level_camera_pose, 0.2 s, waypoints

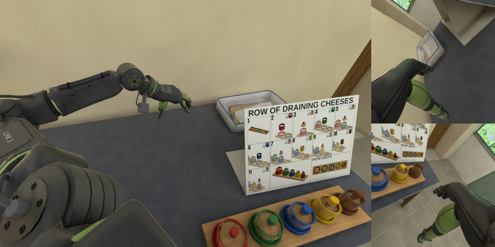R 419 390 12, -1 100 1, 71 0 71, 96, tips 15 -12 123, 21 105 124, 4 106 125, -12 107 122, -28 103 103. L -45 406 514, 4 96 28, -97 11 -23, 96, tips 15 12 123, 21 -101 126, 4 -106 126, -12 -107 122, -28 -105 102. Base. Head 45 42. Camera 581, 0 67 74, 100 0 0
R605598253499600501571500571096t500500500i500500500m500500500r500500500l500500500 L489601378504596528403511477096t500500500i500500500m500500500r500500500l500500500 B500500500 E500500

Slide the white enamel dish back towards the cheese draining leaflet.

done
